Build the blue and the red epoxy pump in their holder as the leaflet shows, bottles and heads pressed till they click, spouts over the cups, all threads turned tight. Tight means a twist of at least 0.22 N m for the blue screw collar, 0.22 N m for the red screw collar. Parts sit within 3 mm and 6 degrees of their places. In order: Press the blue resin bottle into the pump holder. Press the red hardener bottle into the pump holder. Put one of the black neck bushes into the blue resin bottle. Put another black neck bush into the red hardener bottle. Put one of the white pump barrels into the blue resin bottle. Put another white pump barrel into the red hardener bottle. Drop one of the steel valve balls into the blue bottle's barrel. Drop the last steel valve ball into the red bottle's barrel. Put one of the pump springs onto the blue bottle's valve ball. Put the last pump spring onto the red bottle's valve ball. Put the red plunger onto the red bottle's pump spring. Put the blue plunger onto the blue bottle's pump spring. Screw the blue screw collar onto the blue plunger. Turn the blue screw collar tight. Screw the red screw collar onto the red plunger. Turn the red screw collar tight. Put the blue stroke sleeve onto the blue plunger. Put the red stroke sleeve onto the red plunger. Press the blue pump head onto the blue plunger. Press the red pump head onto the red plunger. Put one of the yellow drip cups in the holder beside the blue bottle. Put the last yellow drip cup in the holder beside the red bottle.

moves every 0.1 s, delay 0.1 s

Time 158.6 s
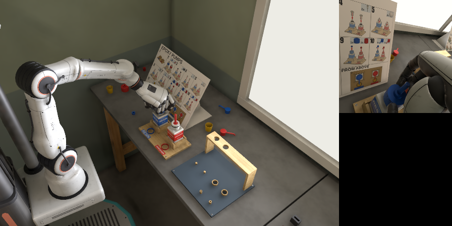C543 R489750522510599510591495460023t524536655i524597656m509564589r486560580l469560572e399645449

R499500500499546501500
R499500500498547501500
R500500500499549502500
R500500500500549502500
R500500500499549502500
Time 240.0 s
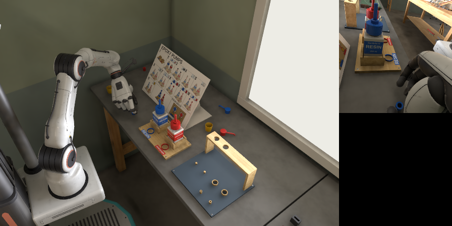C543 R456774550537593500510496401029t523531656i523602658m509562605r486557594l469556585e404667495

R492519497500499500500t500502500i500498500l501500499
R493515497t501507497i501493497m500500497r500500497l501500497
R494513497t500499500i500496500m499500500r500500501l501500500
R496511498t501504499r500500501
R497506499t501502501i500499501m500500502
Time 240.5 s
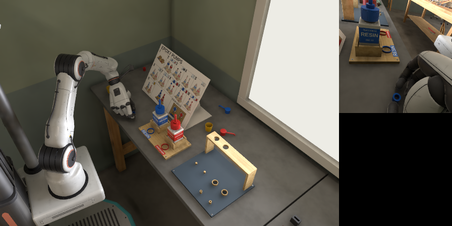C543 R453782549538593500511496401018t524538654i524593656m509562604r486557593l470556584e403669497

Rt501503499i501496498r500500499
R500501498t500510497i502489495m500500496r500500496l500500497
Rt501515494i503484493
Rt500510497i501490497m500500495r500500496l501501496
Rt500502500i500498501m500500496r500500496l501501496
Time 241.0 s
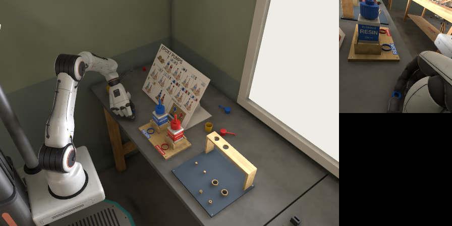C543 R452784549537593501511496401003t525548652i526583653m509562600r486557590l470556581e403669497

R500496499t499498501i499501502m500500496r500500496
R505484500t500501501i500499501m500500496r500501496l500501497
R511470500t500503500i500497500m500500496r500501496l500501497
R516456498500499500500m500500496r500501496l500501497
R519448495500497500500t500504499i500496499m500500496r500501496l500501497
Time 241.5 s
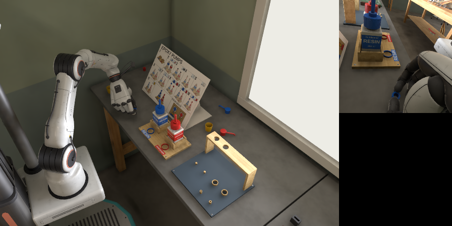C543 R456772549537593501512496401003t525548653i526583655m509562594r486558584l470558576e403665493

R521443489500495500500m500501496r500501497l500501497
R520445482499493499500t500505499i501495499r499501497l500501497
R520450473499490499500m500502498r499502498
R519454465500486499500i501495498
R523459460500482499500t501506499i501494498m500501499r500502499
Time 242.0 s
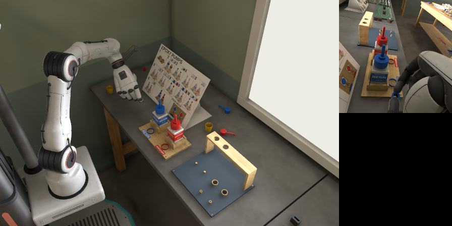C543 R467744539535593508529497404004t524548654i526582656m509564589r486560580l469559572e401651471

R529463460499479499500t501506498r500502499
R539471466499477499500
R545479473499477499500
R540492480499481498500
R529502487500486498500
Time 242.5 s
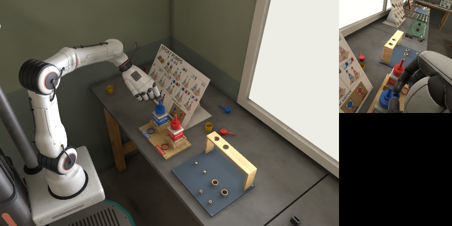C543 R486731523529593521565497424004t524548654i526582656m509564589r486561579l469559572e395644445

R515504494
hold
R500500499500500499500
R500500499500500499500
hold
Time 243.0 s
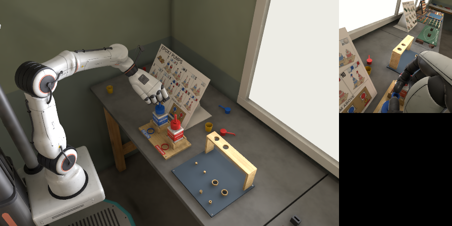C543 R490732522528593523570496429004t524548654i526582656m509564589r486561579l469559572e395644443

hold
R499500498
R499501498499500499500
R499503499
R500509499
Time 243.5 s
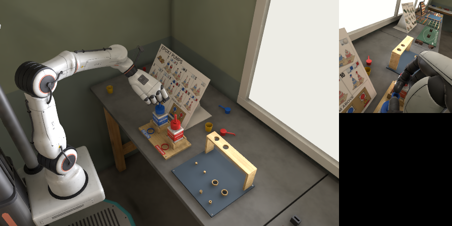C543 R490733522529593522570495429004t524548654i526582656m509564589r486561579l469559572e395644443

R501520499
R501528499
R500522498
R500511498
hold
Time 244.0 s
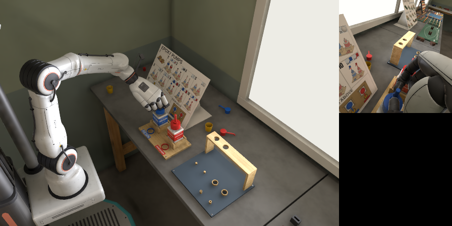C543 R490744522530593522570495429004t524548654i526581656m509564589r486561579l469559572e397644447

hold
hold
hold
Rt501505499i501496498
Rt500502499i500498499
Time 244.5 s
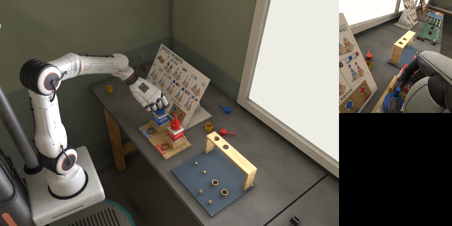C543 R490744522530593522570495429004t524548655i526581656m509564589r486561579l469559572e397644447

Rt500499500i500501500
hold
Rt500498500i500502500
Rt500498500i500503500
Rt500495500i499507500m500499502r500499501l500499501
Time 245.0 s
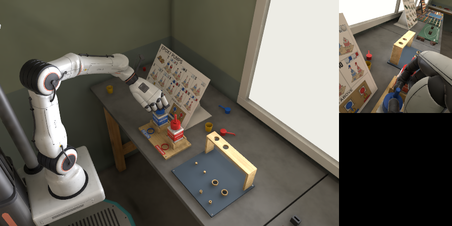C543 R490744521530593522570495429008t524545655i526583656m509564589r486561579l469559572e397644447

Rt500493500i499508500m500499508r500498506l501498505
Rt500496500m500497511r500498505l500498504
Rt500499500i499503500m500498511r500498509l501498508
Rt500502500m500500508r500499506l500499505
Rm500501505r500500505l501500504
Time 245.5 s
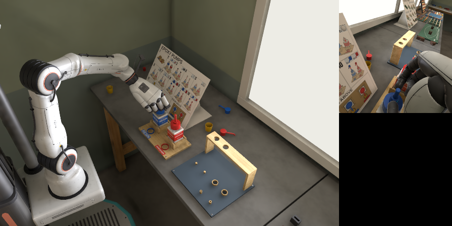C543 R490744521529593522570495429015t524540655i524592656m509561602r486558589l469556580e397644447

R500498499t500501500r500500503l501500502
R500484499m500500502r500500503l501500502
R499468501l500500502
R496459511501496500500r500499502l500499502
R493459526501492500500r500499502
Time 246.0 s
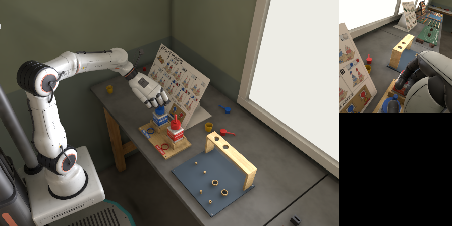C543 R490732524529593524572495430014t524541655i524592656m509562605r486558593l469556583e395644443

R489469541501488500500l501499501
R486483552501485500500
R485493558502483499500
R484498559502482499500
R484501559502482499500
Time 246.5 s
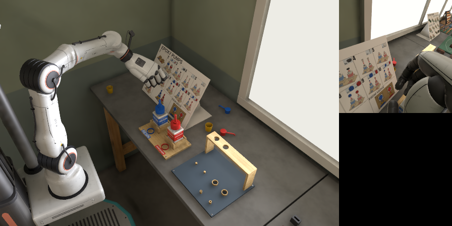C543 R482723552522592531588495452014t524541655i524592656m509562605r486557594l470555584e397645451

R484503559503482500500
R484505559504482500500
R484506559504481500500
R484507559503481500500
R485508558503482500500
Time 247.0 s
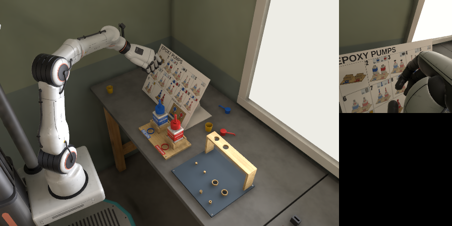C543 R473726586510592539599496484014t524541655i524592656m509562605r486557594l470555584e401649465

R485509558504483500500
R484510558504483500500
R484511558504482500500
R485512559504482501500
R486513558504483501500
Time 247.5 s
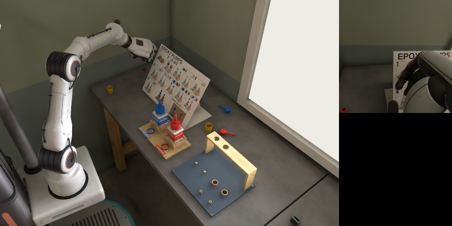C543 R464732618496590543599497516014t524541655i524592656m509562605r486557594l470555584e405659483

R486515558504483501500
R486520557504482500500
R487524555504483500500
R490531550504484501500
R493538544504485501500
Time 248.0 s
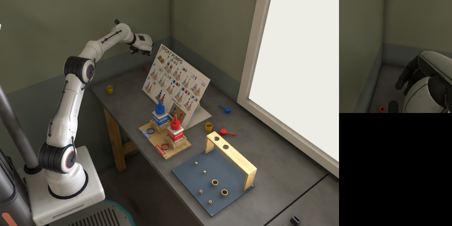C543 R457744649481589541589497546014t524541655i524592656m509562605r486557594l470555584e411680504

R498547533504487501500
R502555520503490501500
R506550507503495501500
R507538498503498501500
R504521495
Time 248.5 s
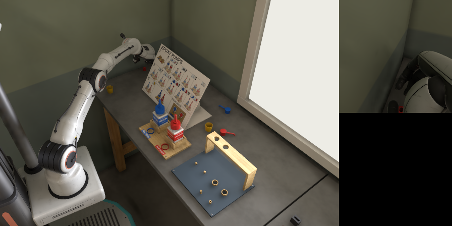C543 R457769658474588539580497560014t524541655i524592656m509562605r486557594l470555584e417697513

R502509497
hold
hold
R502509495
R503519492500501499500
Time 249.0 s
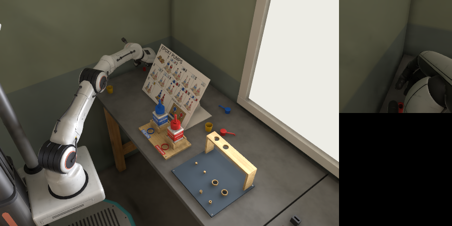C543 R458773658474588540580497559014t524541655i524592656m509562605r486557594l470555584e418697513

R504521492
R503515494
R503512495
R502511495
R501506496
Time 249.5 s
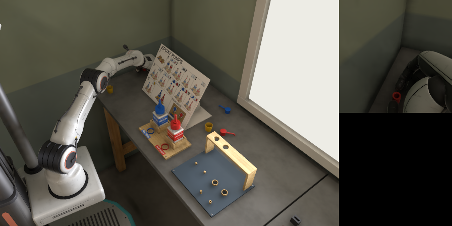C543 R460782655474588540581496559014t524541655i524592656m509562605r486557594l470555584e418698513

R500501498
hold
hold
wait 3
R499497498
hold
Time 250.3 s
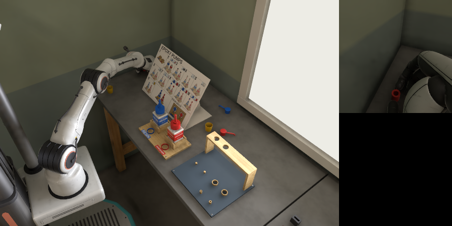C543 R460783655474588540581497559014t524541655i524592656m509562605r486557594l470555584e419698513

hold
hold
Rt500503500i500498500
Rt500505500i500495500
hold
Rt500503500i501495500
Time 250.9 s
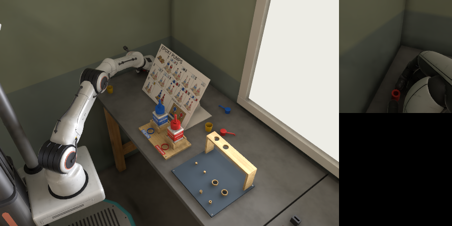C543 R460783654474588540581496559011t524544655i525590656m509562605r486557594l470555584e418697513

Rt500502500i501495500
Rt500502500i501495500
Rt500503500i500495500
Rt500500499i500499499
Rt500502498i500498498m500500497r500500497l500501498
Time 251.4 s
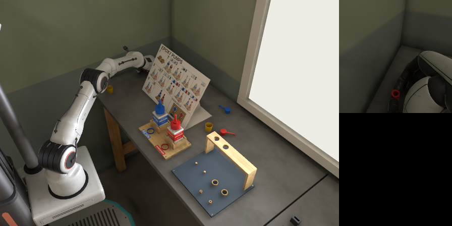C543 R460783654474588540581496559004t524547655i525584657m509562605r486557594l470555584e418697513

Rt501504497i501496497m500499495r500500496l501500496
R499496500r500500496l501501496
R496482504t501505498i501494498m500500495r500500496l501501496
R493465507m500500495r500500496l501501496
R491449506r500500496
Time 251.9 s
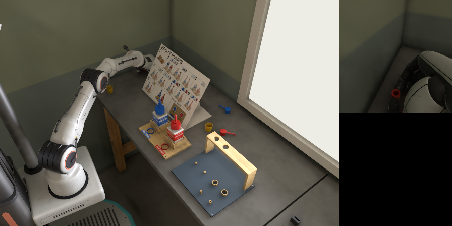C543 R459778656474588541581497559003t524548654i526583656m509561599r486557589l470557579e417696512

R491441502m500500496r500501496l500501497
R493436494t501505499m500500496r499501496l500501497
R496438483
R500443470m500501496r499501496l500501497
R504451459
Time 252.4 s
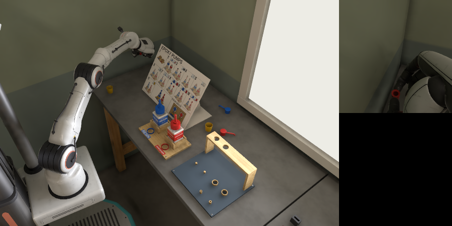C543 R456750655475588541581496558003t525548654i526583656m509561593r486558583l470558575e415685507

R508460450
R511468444m500502498r500502499l500501499
R512476441498500501500
R514481438
R515486437r500502499
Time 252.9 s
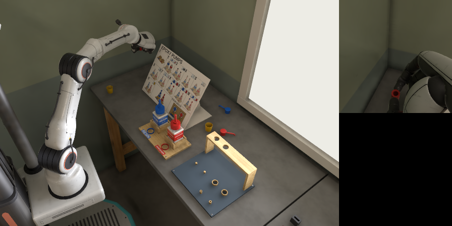C543 R461728625475587542582496558004t525548654i526583656m509564589r486560580l469560572e410657479

R515489437499500500500
R516492438
R517493437
R517494437
R518494436
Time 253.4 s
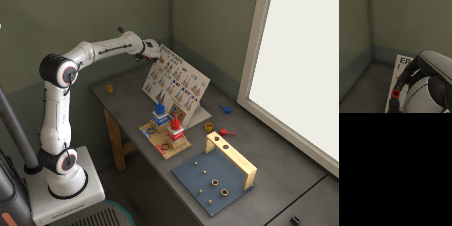C543 R469723592476587542582495557005t525548654i526583656m509564589r486561580l469560572e404647455

R519495437498500501500
R520496437
R520498437
R521499438
R523500438
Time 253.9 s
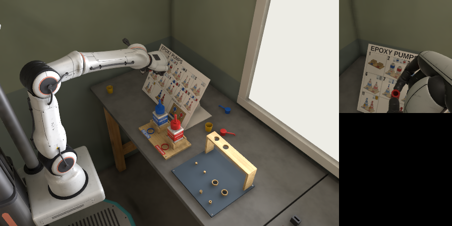C543 R478721561475587542582496557005t525548654i526583656m509564589r486561579l469560572e397644442

R524502439
R525505440499500500500
R527507441
R529509442
R530512442
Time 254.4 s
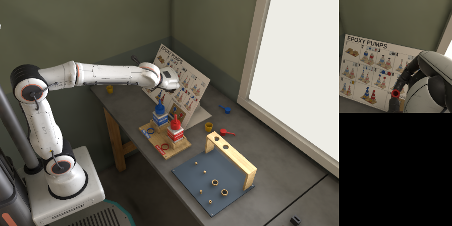C543 R492723526476587542582496557005t525548654i526583656m509564589r486561579l469560572e392643436

R530514443498501501500
R529514446
R524514456499500500500
R517514468
R508509483
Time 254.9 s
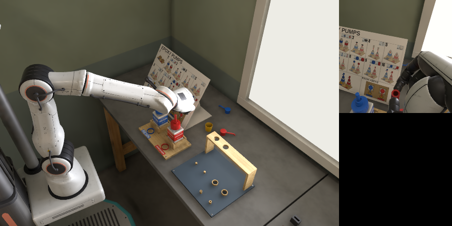C543 R505729501475587542583496556005t525548654i526583656m509564589r486561579l469560572e399644437

hold
R500501498
hold
hold
R499502499498500500500
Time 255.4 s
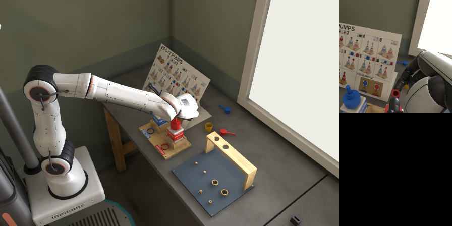C543 R507731496475588541583497556005t525548654i526583656m509564589r486561579l469560572e402644437

R499505499497500499500
R499507499
R499510499
R499520499
R500528500
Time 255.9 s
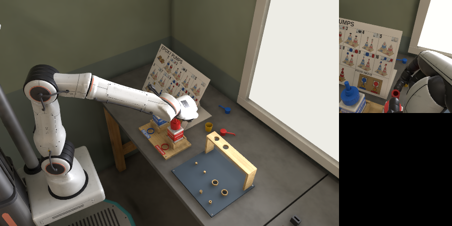C543 R507736496476589539583498556005t525548654i526583656m509564589r486561579l469560572e403644437

R499523500
R499511499
R499502499
hold
hold
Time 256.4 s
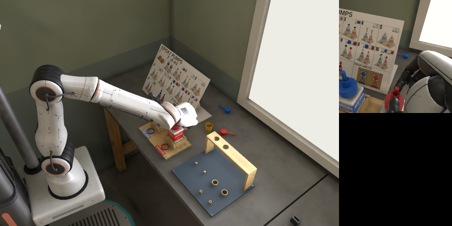C543 R507744496476589539583498556005t525548654i526583656m509564589r486561579l469560572e406645437

hold
hold
hold
R500500500
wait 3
Rt500503499i500497499
Rt500501500i500499500
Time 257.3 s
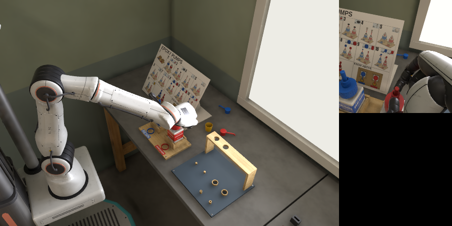C543 R507744496476589539583498556005t525548654i526583656m509564589r486561579l469560572e406645438

Rt500499500i500501500
Rt500498500i500502500
Rt500497500i500502500
Rt501497500i500503500
Rt500492500i499509500m500498506r500497504l501498504
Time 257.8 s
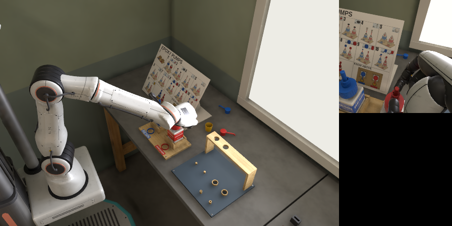C543 R507744496476589539583498556008t524545655i525585657m509564589r486561579l469560572e406645438

Rt499490500i498512500m500497510r500496505l500498504
Rt499492501m500498512r500499507l501497508
Rt499496500m500500509r500499504l500499505
Rm499501506l500500505
Rr500500503l500500502
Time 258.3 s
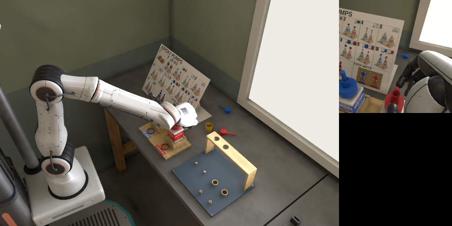C543 R507744496476589539583498556023t524535655i524597657m509562602r486558587l469556580e406645438

Rm500500502r500500503l501500502
Rl501500502
R499491500m500500501r500500503l501500502
R499476500r500500503
R505467498499499500500l500499501
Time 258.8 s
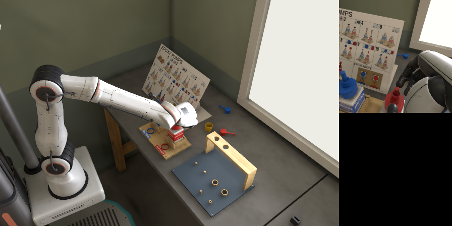C543 R507742496476589539583498556024t523535655i524598657m509562605r486558591l470556583e404644437

R515468494497497499500r500499502l500499501
R530481490495494497500
R544499487493491494500
R552513487491489492500
R555520490491488491500
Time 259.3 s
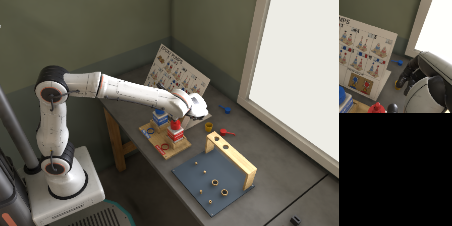C543 R523733491478594528576498565024t523535655i524598657m509562605r486557594l469555584e419648438

R552522501490487489500
R549524515489485486500
R543523529489483483500
R538523538490483482500
R533522544491483481500
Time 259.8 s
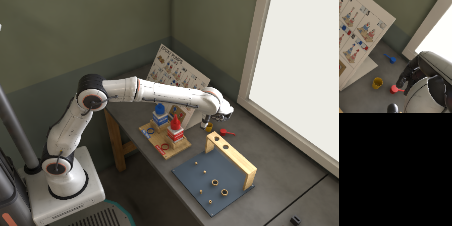C543 R548744494492599506556499583024t523535655i524598657m509562605r486557594l469555584e439658444

R529521548493483481500
R526520551494483480500
R523519552495484480500
R521519553497483480500
R521520552498483480500
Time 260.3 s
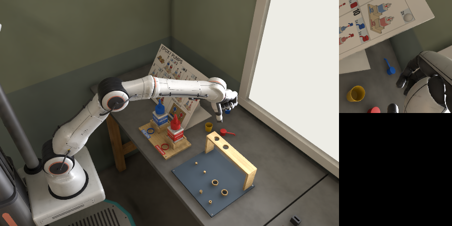C543 R568757522528596494523500597024t523535655i524598657m509562605r486557594l469555584e453674459

R522521551499484480500
R521522549501484481500
R518521543502485483500
R515519533502489486500
R509512520502493491500
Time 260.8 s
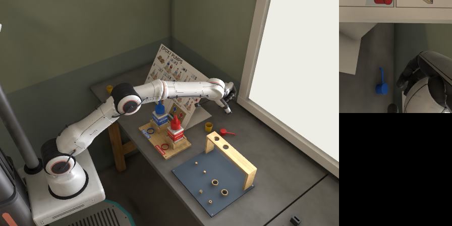C543 R581769548556582503494500600024t523535655i524598657m509562605r486557594l469555585e461690470

R504504508
R500499502502499498500
R499498500
hold
R500504499
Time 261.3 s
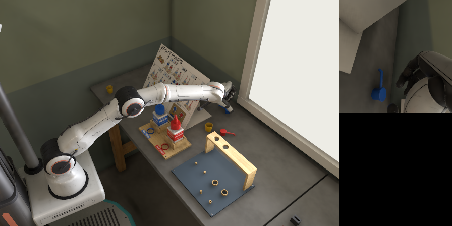C543 R583771552561579507490499599024t523535655i524598657m509562605r486557594l469555584e462692470

R499513499500499499500
R499519499
R500517499
R500513499
R499512499
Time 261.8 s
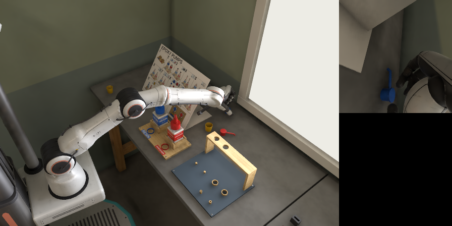C543 R583778552561579508489499599024t523535655i524598657m509562605r486557594l469555584e463694471

R499510499
hold
hold
hold
hold
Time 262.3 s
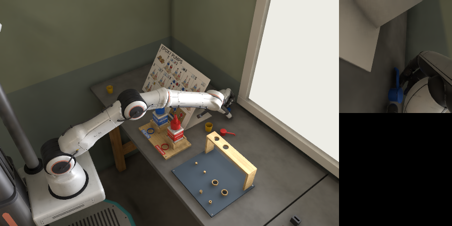C543 R583782552562578508489499599024t523535655i524598657m509562605r486557594l469555584e463696471

Rt501506500i501495500
hold
Ri501495500
Ri500495500
Rt500501500i500495500
Rt500501500i500495500
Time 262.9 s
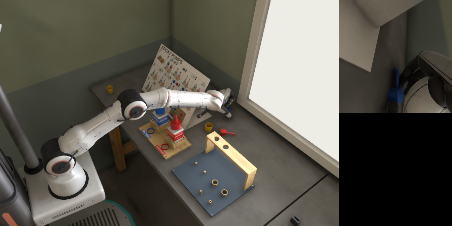C543 R583782552561578508489499599015t524541655i525591657m509562605r486557594l469555584e463696471

Rt500503500i501494500
Rt500504500i501494499
Rt500501499i500497498
Rt501507497i501493496m500500497r499501497l501501497
Rt501513494i502488493m500500495r500500496l501501496
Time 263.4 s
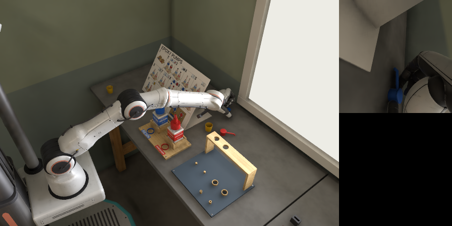C543 R583782552561578508489499599012t524542655i525587657m509562605r486557593l469555584e463696471

Rt502514494i503487493r500500496
R499489499t502515495i503486494m500500495r500500496l501501496
R499471498501501500500m500500496r500500496
R497454490502505503500m500500496r500501496l501501497
R493448477503510507500m500500496r500501496l500501497
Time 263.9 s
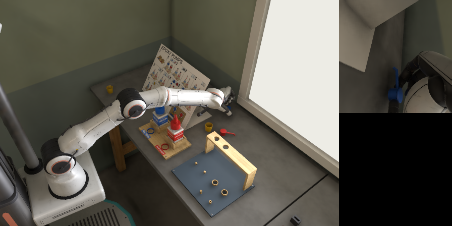C543 R583774551561579508490498600009t524544654i526586656m509562597r486557587l470557578e461690470

R490451464504516511500m500500496r500501496l500501497
R486462451506523515500m500500496r499501496l500501497
R484477447506527517500m500501496r499501497l500501497
R483487450506528517500
R482492463505526516500m500502498r500502498l500501498
